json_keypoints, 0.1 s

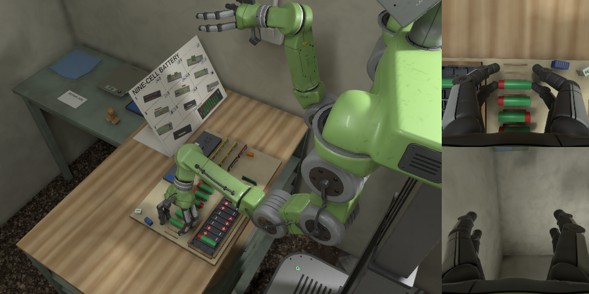R 612 -181 550, 98 0 -18, 0 100 0, 126, tips 18 -74 147, 18 74 147, -18 74 147, -18 -74 147. L 509 247 42, 0 42 -91, 100 0 0, 54, tips 18 36 146, 18 -34 146, -18 -39 147, -18 38 146. Base. Camera 51 703 1120, 35 -57 -75, -85 -52 0
{"right": {"points": [494.2, -181.1, 571.1, 612.2, -254.5, 550.0, 612.5, -108.4, 549.6], "thumb": [18.4, -73.8, 146.7], "index": [18.4, 73.7, 146.7], "middle": [-18.4, 73.7, 146.7], "ring": [-18.4, -73.7, 146.7]}, "left": {"points": [508.4, 196.7, 151.1, 545.7, 246.9, 42.1, 471.4, 247.2, 42.2], "thumb": [18.4, 36.1, 146.3], "index": [18.4, -34.2, 146.1], "middle": [-18.4, -38.9, 146.6], "ring": [-18.4, 38.0, 146.4]}, "base": [0.0, 0.0, 0.000]}

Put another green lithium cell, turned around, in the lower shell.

{"left": {"points": [508.1, 196.4, 164.2, 540.6, 246.7, 55.2, 475.8, 246.9, 55.3], "thumb": [18.4, 37.1, 146.2], "index": [18.4, -37.2, 146.1], "middle": [-18.4, -36.9, 146.6], "ring": [-18.4, 37.0, 146.3]}, "base": [0.1, -0.1, 0.000]}
